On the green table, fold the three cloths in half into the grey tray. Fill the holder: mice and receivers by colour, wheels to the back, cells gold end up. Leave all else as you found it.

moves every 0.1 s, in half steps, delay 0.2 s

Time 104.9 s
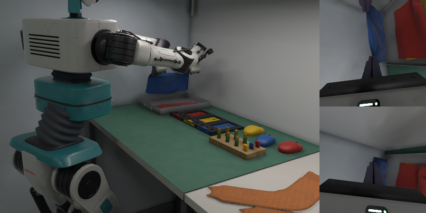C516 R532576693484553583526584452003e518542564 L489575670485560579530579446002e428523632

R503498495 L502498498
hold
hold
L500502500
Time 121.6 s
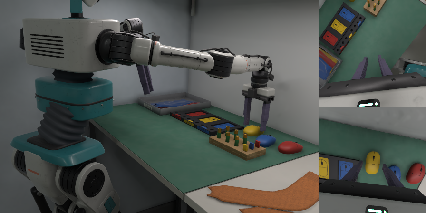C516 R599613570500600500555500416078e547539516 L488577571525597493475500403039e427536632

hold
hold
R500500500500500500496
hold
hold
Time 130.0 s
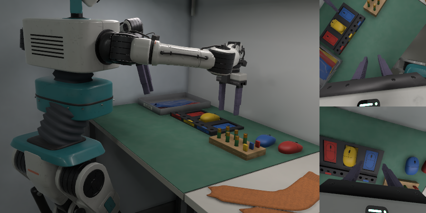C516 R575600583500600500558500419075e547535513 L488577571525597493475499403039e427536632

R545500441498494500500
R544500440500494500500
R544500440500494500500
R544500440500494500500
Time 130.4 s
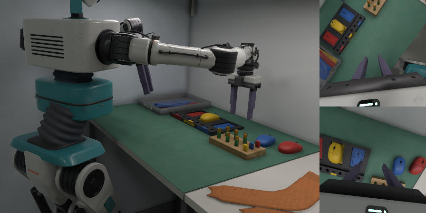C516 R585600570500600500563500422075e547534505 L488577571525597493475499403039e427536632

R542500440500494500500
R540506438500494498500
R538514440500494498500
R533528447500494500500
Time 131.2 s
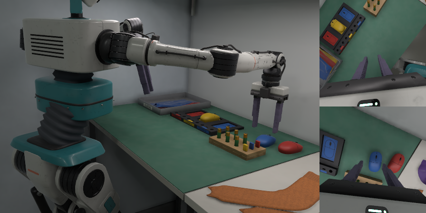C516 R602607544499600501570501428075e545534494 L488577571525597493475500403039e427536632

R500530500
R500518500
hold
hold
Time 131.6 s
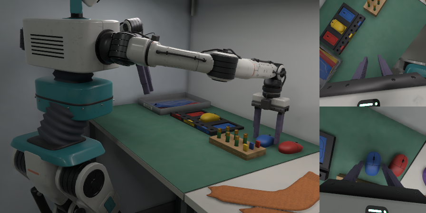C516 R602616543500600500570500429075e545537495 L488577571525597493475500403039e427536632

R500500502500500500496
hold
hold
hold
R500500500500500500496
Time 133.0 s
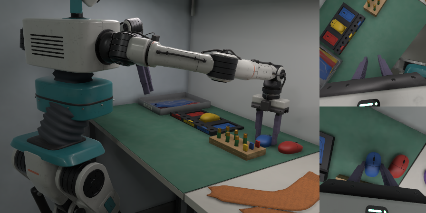C516 R602617543500600500570500429057e545537496 L488577571525597493475500403039e427536632

hold
R500488500e499486496
R498476500502500500500e501484492
R495464507
R490460514500502502500
R482462529500506502500
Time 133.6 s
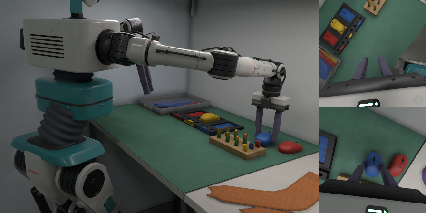C516 R602613543500600500570500429057e545536495 L488577571525597493475500403039e427536632

R474468546500508500500
R471476552500510500500
R469484553500512500500
R467490553500512500500
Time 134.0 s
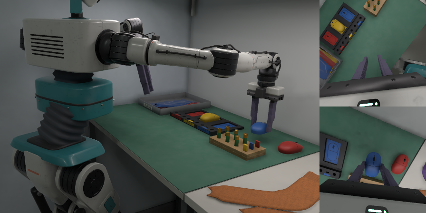C516 R599606549500600501567500426057e546534495 L488577571525597493475500403039e427536632

R467490555500510500500
R467494555500510502500
R465498553500508502500
R461502552500508500500
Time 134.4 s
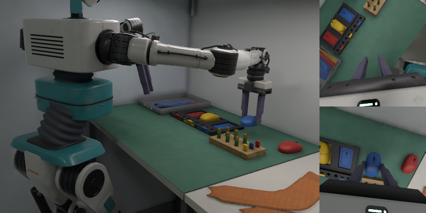C516 R591603563500600500560500420057e547534501 L488577571525597493475500403039e427536631

R458504550500508500500
R456506546500506500500e501498522
R454508545502504500500
R453512543502504500500
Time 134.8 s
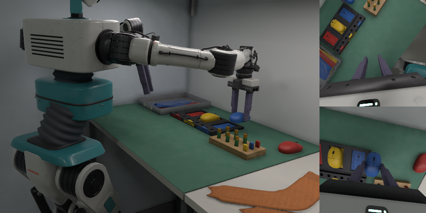C516 R583604573500600500555500416057e547536507 L488577571525597493475500403039e427536631

R457518540500504502500
R468524531500504502500
R479528521
R489526512
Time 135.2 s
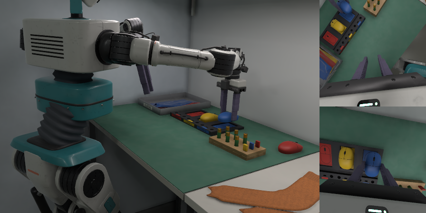C516 R572607584500600501552501414057e547536512 L488577571525597493475500403039e427536631

R497522505
R498512500
hold
hold
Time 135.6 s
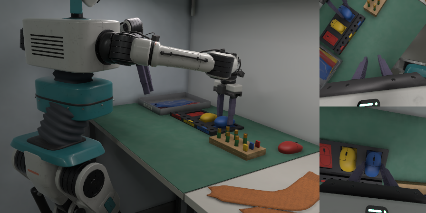C516 R570613586500600501551501414057e547539514 L488577571525597493475500403039e427536631

hold
R502502500
R502504500
R500506500
R498508500
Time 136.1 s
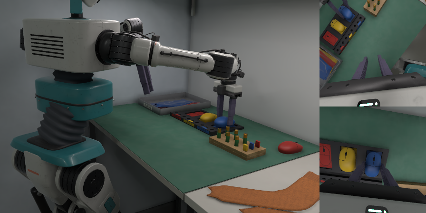C516 R570613586500600501551501414057e547539514 L488577571525597493475500403039e427536631

R500508500
R500508500
R500506500
R500506500
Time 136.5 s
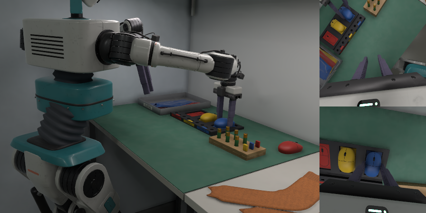C516 R570614586500600501551501414057e547540514 L488577571525597493475500403039e427536632

R500506500
hold
R500500500
hold
hold
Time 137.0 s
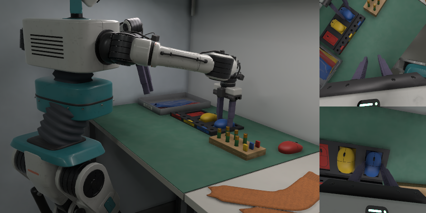C516 R570615586500600501551501414057e546540515 L488577571525597493475500403039e427536632

hold
hold
hold
R500500500500500500515
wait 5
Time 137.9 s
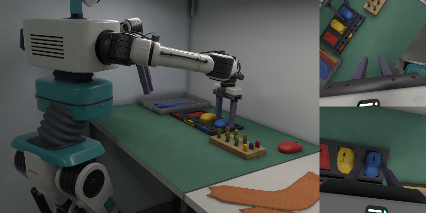C516 R570615586500600501551501414072e547540514 L488577571525597493475500403039e427536632

R500492500
R500478500498500498500
R502462498498500498504
R505448493
R519444477502502498505
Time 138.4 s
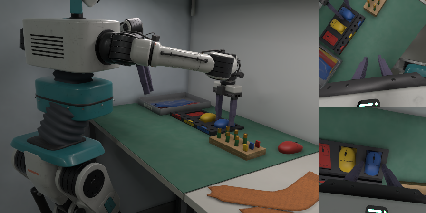C516 R570612586501600500551500414072e547539514 L488577571525597493475500403039e427536631

R537454457501504496500
R549472443501504496500
R556488438503502495500
R558498436503502495500
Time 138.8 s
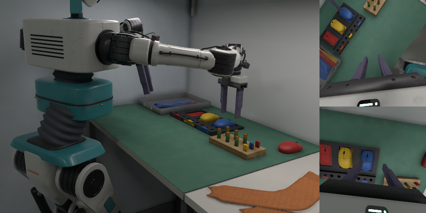C516 R576601579503600501550499413077e547536509 L488577571525597493475500403039e427536632

R558500436503504495500
R558500436501504496500
R558500436501502494500
R558500434501502494500
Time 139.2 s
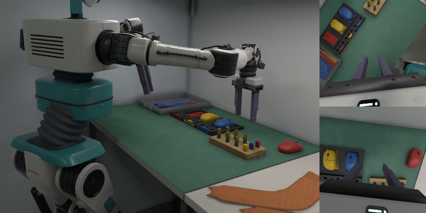C516 R589600564506600503548500412077e546534498 L488577571525597493475499403039e427536632

R558500434503504495500
R558500436503504495500
R558500436501502496500
R556502434501500496500e498490484
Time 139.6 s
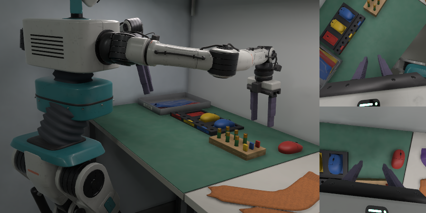C516 R600600551509599505546500411077e545533491 L488577571525597493475499403039e427536632

R554504434501500496500
R552514434501502496500
R548532439501502496500
R537546457499500496500
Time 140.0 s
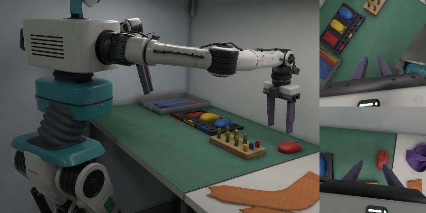C516 R614601534512599507545500411077e544532487 L488577571525597493475500403039e427536632

R520552481
R510548499
R506538501
R502524502
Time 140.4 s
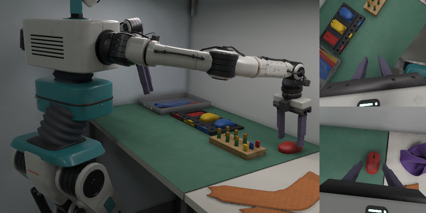C516 R620611527514599507545500411077e544534489 L488577571525597493475500403039e427536632

R500510500
hold
hold
R500500500500500500496
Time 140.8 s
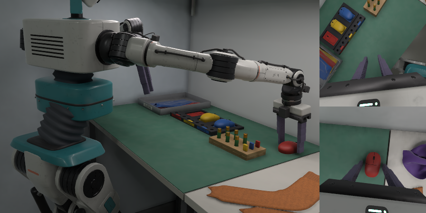C516 R621616527514599506545499411077e544536490 L488577571525597493475500403039e427536631

hold
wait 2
R500500502500500500496
hold
R500498500500500500496
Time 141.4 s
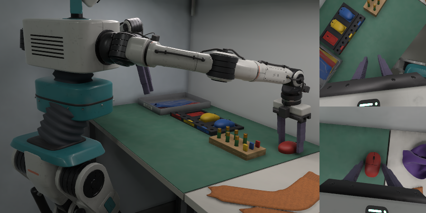C516 R621616527514599506545499411073e544536490 L488577571525597493475500403039e427536631

hold
R500500500500500500497
hold
R500500500500500500496
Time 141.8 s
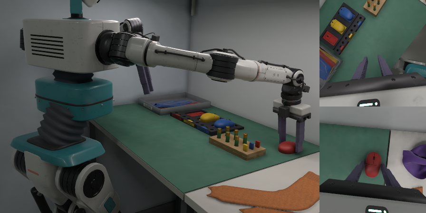C516 R621616527514599506545499411065e544536490 L488577571525597493475500403039e427536631

hold
R500500500500500500496
hold
R500500500500500500496
hold
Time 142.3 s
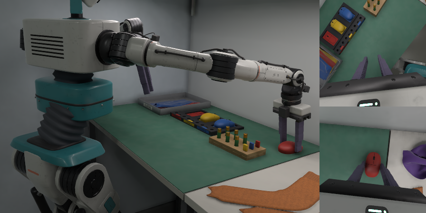C516 R621616527514599506545499411057e544536490 L488577571525597493475500403039e427536631

hold
R500488500
R498472502
R495458507
R489450512
R478448529
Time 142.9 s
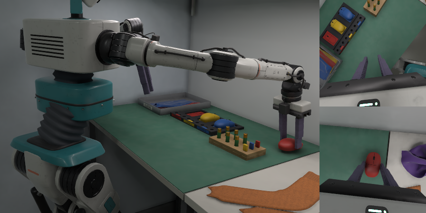C516 R620612527514599506545499411057e544535490 L488577571525597493475500403039e427536631

R465454543
R458464550
R455470555500498502500
R455478557
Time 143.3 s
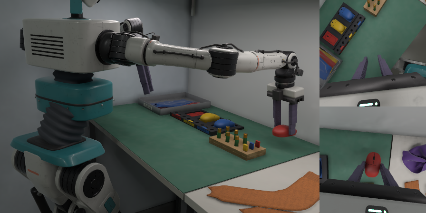C516 R615601535515599506545499411057e544533487 L488577571525597493475500403039e427536631

R453486559
R452492561502498500500e503496508
R454496561e506492515
R454498561500498502500e505500522
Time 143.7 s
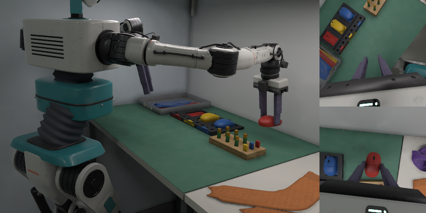C516 R604597548514599506546499411057e544532488 L488577571525597493475500403039e427536631

R454500561
R454500561500498500500
R454500561
R454500561500496502500
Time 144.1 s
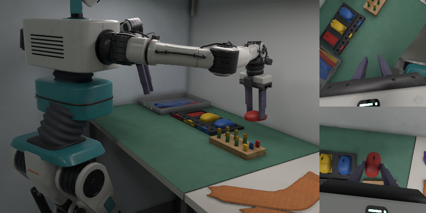C516 R594596561514599507547499412057e545532492 L488577571525597493475500403039e427536631

R454500561
R454498561
R454498563502498500500
R456500562e504498546
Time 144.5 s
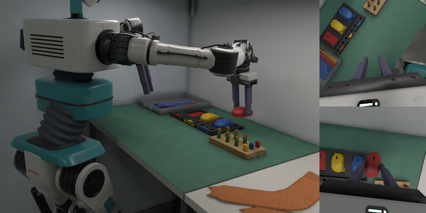C516 R584596575513599507549500413057e547533500 L488577571525597493475500403039e427536631

R456500560500498500500
R454498561
R454498561500498500500
R456500560
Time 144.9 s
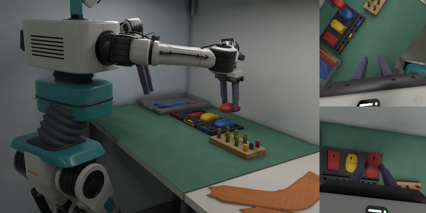C516 R574596589514599507550500413057e547534510 L488577571525597493475500403039e427536631

R454500561
R454500561502498500500
R454500561
R454500561
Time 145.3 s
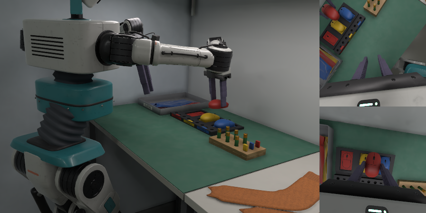C516 R565596601513599507551499414057e547535522 L488577571525597493475500403039e427536631

R454502561
R453510559e480498561
R455516557
R457526554
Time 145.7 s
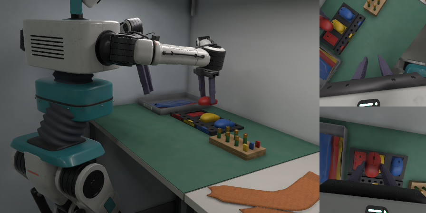C516 R554597617513599508551500414057e543536535 L488577571525597493475500403039e427536631

R462538548
R478544531
R490546514
R496538503
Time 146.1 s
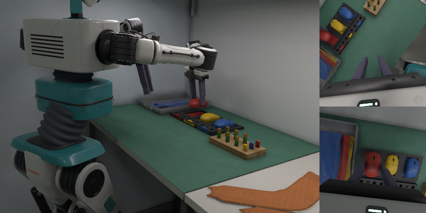C516 R546603627514599508551500414057e538538547 L488577571525597493475500403039e427536631

R500526500
R500514500
hold
hold
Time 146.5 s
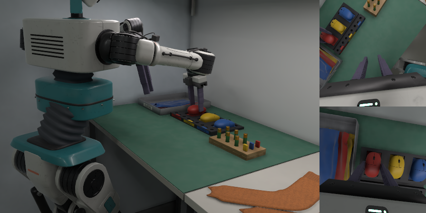C516 R545611629514599508551500414057e537542548 L488577571525597493475500403039e427536631

hold
R500500500
R500504500
R500506500
R500508500
R500508500
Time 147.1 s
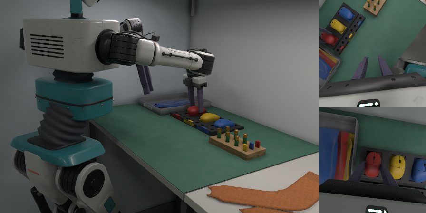C516 R545612629514599508551500414057e537543548 L488577571525597493475500403039e427536632

R500508500
R500506500
R500506500
R500506500
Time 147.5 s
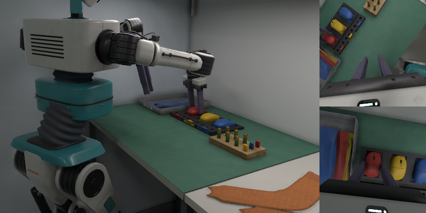C516 R545614629514599508551500414057e536543548 L488577571525597493475500403039e427536632

hold
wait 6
R500504500498500500515
hold
hold
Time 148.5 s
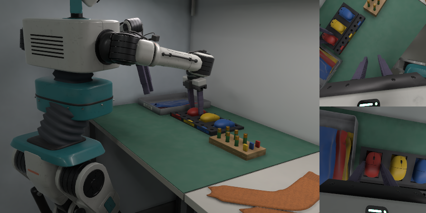C516 R545614629514599508551500414057e536544549 L488577571525597493475500403039e427536632

hold
hold
hold
R500490498
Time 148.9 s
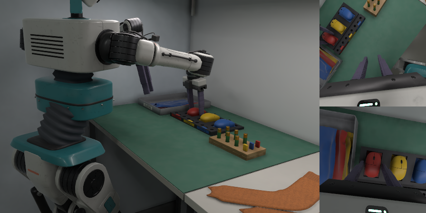C516 R545615629514599507551499414072e536544549 L488577571525597493475500403039e427536632

R498476498
R497458496
R497442490e513468488
R500438474498502502500
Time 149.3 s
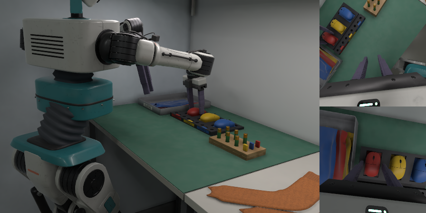C516 R545613629514599507551499414072e536543549 L488577571525597493475500403039e427536632

R507444449497500505500
R514456427497500506496
R516474413497500506500
R518488409497500506500
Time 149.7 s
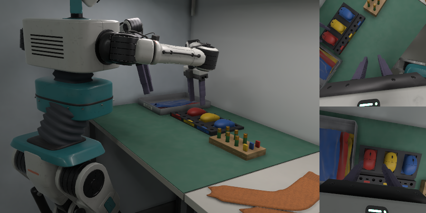C516 R544601624513599507551499414072e540537543 L488577571525597493475499403039e427536632

R518494407495500505500
R520494407495498505500
R520494408497498505496
R520496408497500505500
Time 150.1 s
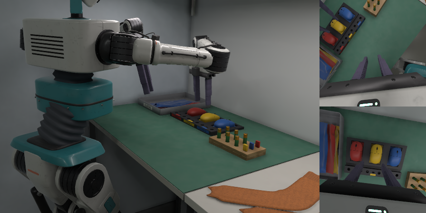C516 R548596603509599505551500414068e546536525 L488577571525597493475499403039e427536632

R522496408497500505496
R522496410497498505500
R522498410497498505496
R522498410
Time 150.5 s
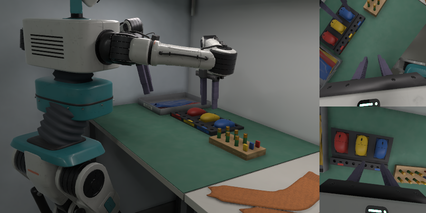C516 R553594582506600504552500414060e547534505 L488577571525597493475499403039e427536632

R522498410496498503496
R524498408496498503500
R526498410498500502496
R524500410498498502500
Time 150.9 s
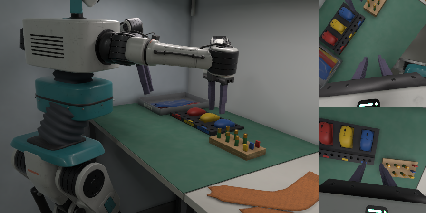C516 R557594562504600502553500415052e543531486 L488577571525597493475499403039e427536632

R524500410496498503496
R526502412
R526504412498500502496
R526508412498498502500e463488449
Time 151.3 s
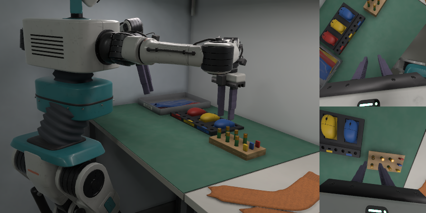C516 R563593542502600501554500416044e536527470 L488577571525597493475499403039e427536632

R528512411498498502496
R527514420
R525520434498500500497
R522524455
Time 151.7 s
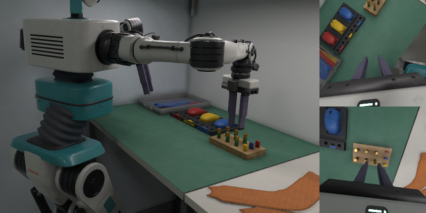C516 R568595522500600500555500417036e527523459 L488577571525597493475499403039e427536632

R517526474
R510520486
R503510495
hold
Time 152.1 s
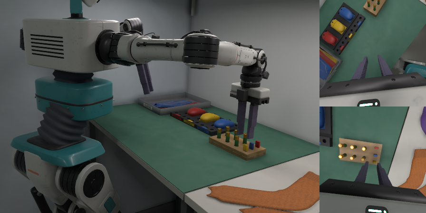C516 R573600511500600500555500417033e524522455 L488577571525597493475500403039e427536632

hold
hold
hold
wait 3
R500508500
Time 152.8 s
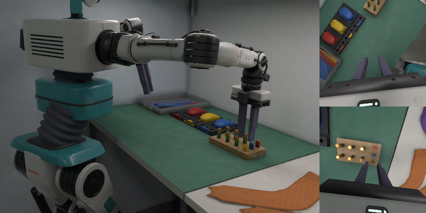C516 R573601510500600500555500417033e524522455 L488577571525597493475500403039e427536632

R502514498
R502522498
R502528498
R502530498
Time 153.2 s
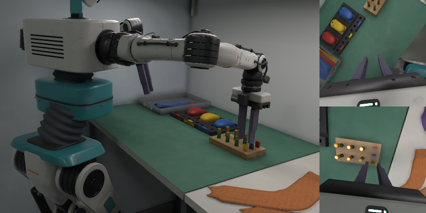C516 R574604510500600500555500417033e524522456 L488577571525597493475500403039e427536631

R500528500
R500522500
R500514500
R500508502
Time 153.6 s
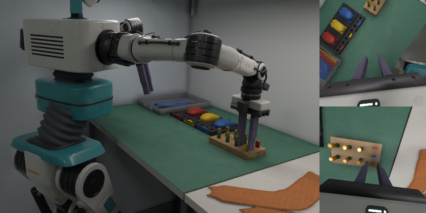C516 R574610510500600499555500417033e525522457 L488577571525597493475500403039e427536632

hold
hold
hold
R500500500500500500497
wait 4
